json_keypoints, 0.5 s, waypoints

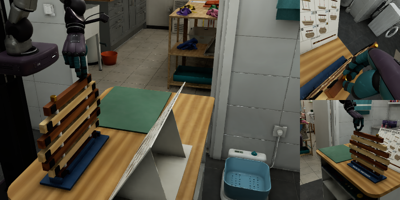R 496 -251 298, 1 1 -100, 37 -93 -1, 8, tips 15 35 124, 24 59 125, 5 58 125, -10 42 56, -22 41 51. Base. Camera 1011 -1160 689, -26 86 -44, 96 28 0
{"arm": {"points": [495.2, -252.9, 418.0, 491.0, -238.3, 298.2, 501.3, -264.1, 297.9], "thumb": [14.6, 35.4, 123.8], "index": [24.2, 58.6, 125.4], "middle": [5.4, 58.0, 125.2], "ring": [-10.4, 42.1, 56.3], "little": [-21.8, 41.3, 51.3]}, "base": [0.0, 0.0, 0.000]}

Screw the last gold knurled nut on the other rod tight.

{"arm": {"points": [496.7, -250.7, 417.9, 502.5, -242.5, 298.0, 491.5, -259.1, 297.9], "thumb": [17.6, 47.3, 120.1], "index": [22.4, 50.9, 123.0], "middle": [5.8, 53.6, 123.2], "ring": [-10.6, 42.4, 56.0], "little": [-21.2, 40.7, 51.9]}, "base": [0.1, 0.5, 0.000]}
